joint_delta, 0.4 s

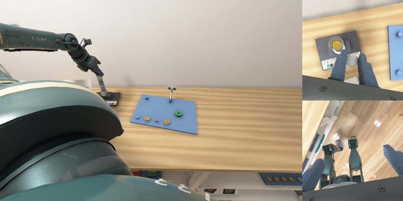R joints 135 46 -106 109 -55 97 -119, 371 -188 396, 0 0 -100, 0 -100 0, 110. L joints 44 120 -69 93 -63 42 -10, 298 680 217, 45 15 -88, 33 -94 1, 21. Torso joints 400. Base. Head 46 42. Camera 87 60 555, 52 54 -67, 72 -69 0

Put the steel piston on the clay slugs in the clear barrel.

L540498475449543539398491 B500500500 E500500
